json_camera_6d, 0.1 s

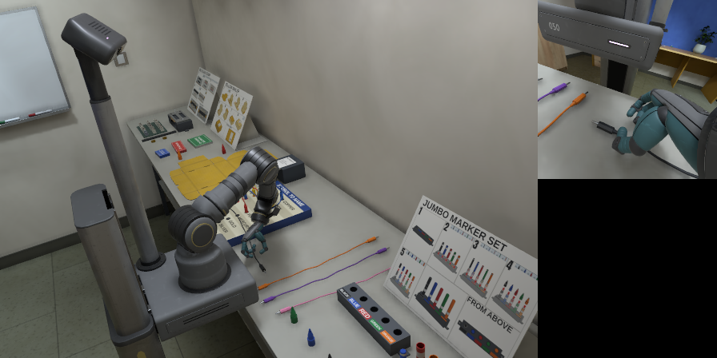R -39 262 1603, 32 94 -9, -92 28 -27, 13, tips 14 22 90, 14 58 92, 6 37 62. Base. Camera 981, -14 -88 -45
{"arm": {"position": [-0.039, 0.262, 1.603], "rotation": [0.233, -0.169, -0.958, -0.919, 0.285, -0.273], "gripper": 0.013, "thumb": [0.014, 0.022, 0.090], "index": [0.014, 0.058, 0.092], "middle": [0.006, 0.037, 0.062]}, "base": [0.000, 0.000, 0.000]}

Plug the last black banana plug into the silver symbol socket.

{"arm": {"position": [-0.028, 0.289, 1.594], "rotation": [0.243, -0.174, -0.954, -0.914, 0.289, -0.286], "gripper": 0.013, "thumb": [0.014, 0.022, 0.090], "index": [0.014, 0.059, 0.092], "middle": [0.006, 0.036, 0.062]}, "base": [0.000, 0.000, 0.000]}
